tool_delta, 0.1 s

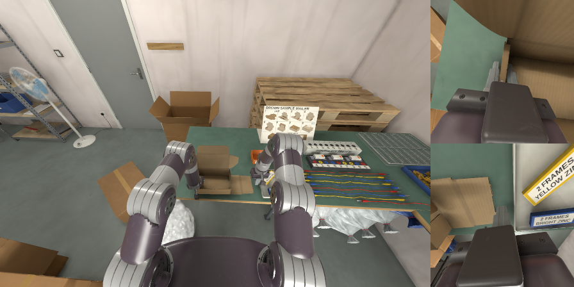R 256 800 472, 0 100 -1, 100 0 7, 0. L -121 815 505, -7 80 59, 100 9 -2, 16. Base. Camera 840, 0 70 71, 100 0 0

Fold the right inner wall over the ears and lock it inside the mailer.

R501501521500500508504 L492501511503503500497 B500500500
